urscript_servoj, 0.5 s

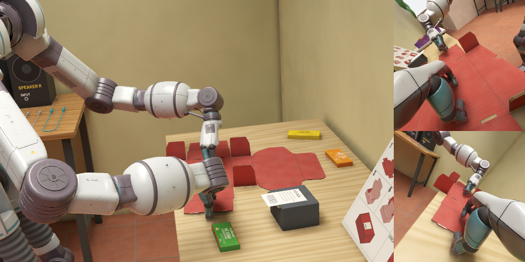R joints 47 40 -57 82 104 -55 -75, 622 -102 13, 1 27 -96, 3 96 27, 28, tips 25 23 136, 25 90 135, 9 54 93. L joints 37 33 -31 80 77 -80 -75, 632 209 2, 0 -2 -100, 2 100 -2, 26, tips 24 -26 133, 25 -90 135, 8 -54 93. Torso joints 556. Base. Camera 641 -1610 823, -2 94 -35, 100 -1 -8
servoj([0.8265, 0.6899, -0.9991, 1.4350, 1.8206, -0.9617, -1.3091]) # right
rq_move(194) # right
set_thumb([0.025, 0.023, 0.136]) # right
set_index([0.025, 0.090, 0.135]) # right
set_middle([0.009, 0.054, 0.093]) # right
servoj([0.6512, 0.5693, -0.5352, 1.3969, 1.3465, -1.3985, -1.3032]) # left
rq_move(200) # left
set_thumb([0.024, -0.026, 0.133]) # left
set_index([0.025, -0.090, 0.135]) # left
set_middle([0.008, -0.054, 0.093]) # left
set_torso([0.556])
set_base([0.000, 0.000, 0.0000])

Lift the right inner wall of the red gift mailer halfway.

servoj([0.8436, 0.6987, -0.9881, 1.4845, 1.8516, -0.9584, -1.2766]) # right
rq_move(229) # right
set_thumb([0.024, 0.029, 0.132]) # right
set_index([0.024, 0.090, 0.135]) # right
servoj([0.6499, 0.5627, -0.5459, 1.3795, 1.3309, -1.3894, -1.3127]) # left
rq_move(190) # left
set_thumb([0.024, -0.025, 0.134]) # left
set_index([0.023, -0.098, 0.139]) # left
